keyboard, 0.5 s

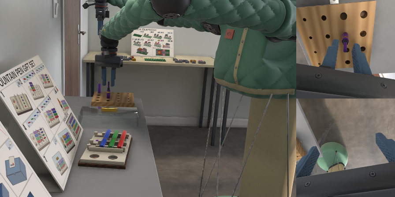R -249 117 1820, 0 100 0, -8 0 100, 110. L -155 305 1412, 0 100 0, -97 0 23, 27. Camera 422, 1 25 97, 100 -5 0

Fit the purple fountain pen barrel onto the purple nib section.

L> a16 r31 w28
